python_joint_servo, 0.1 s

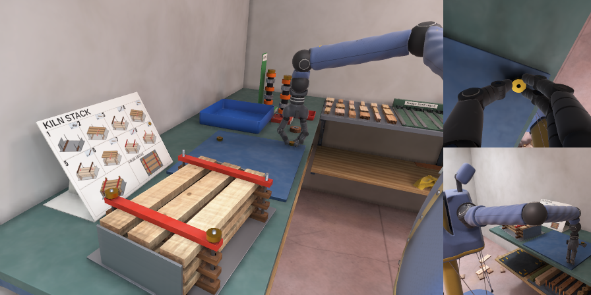R joints 124 64 -135 99 -75 11 -92, 699 -593 886, -1 0 -100, -84 -54 1, 16, tips 0 -20 176, 15 18 177, -15 19 177. Torso joints 624. Base. Camera 193 617 1372, 55 -74 -39, -79 -61 5
arm.servo_j([2.156, 1.123, -2.352, 1.731, -1.300, 0.197, -1.601])
arm.gripper.move(0.016)
arm.move_thumb(0.000, -0.020, 0.176)
arm.move_index(0.015, 0.018, 0.177)
arm.move_middle(-0.015, 0.019, 0.177)
torso.move(0.624)
base.move(0.000, 0.000, 0.000)

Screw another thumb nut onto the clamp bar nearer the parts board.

arm.servo_j([2.168, 1.110, -2.340, 1.747, -1.317, 0.209, -1.619])
arm.gripper.move(0.001)
arm.move_thumb(0.000, -0.006, 0.171)
arm.move_index(0.015, 0.008, 0.174)
arm.move_middle(-0.015, 0.009, 0.174)
